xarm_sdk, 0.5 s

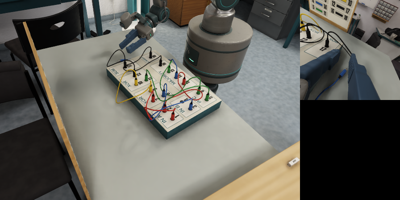R 551 24 846, 86 34 -38, 40 -91 10, 28. Base. Camera 783 926 1402, -28 -66 -70, -93 36 3
arm.set_servo_cartesian([551.4, 23.6, 846.1, 165.2, -67.0, 37.4])
arm.set_gripper_position(268)
base.move(0.0, 0.0, 0.0)

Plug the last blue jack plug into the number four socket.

arm.set_servo_cartesian([552.6, 19.8, 805.7, 164.1, -68.1, 38.0])
base.move(0.0, 0.1, 0.0)
